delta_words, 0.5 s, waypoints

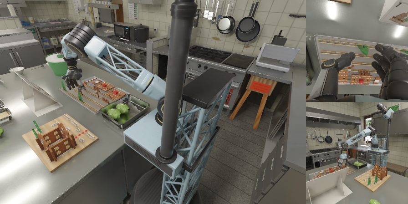R -586 634 1087, -4 100 5, -84 -6 54, 54, tips 0 -17 176, 30 60 178, 0 60 178, -30 60 178. Base. Camera 794, 2 57 82, 100 -3 0

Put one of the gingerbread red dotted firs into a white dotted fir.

R left 6 down 18 away 25 tipnear 1 cw 6 open 1t500500500i500500500m500500500r500500500 B500500500
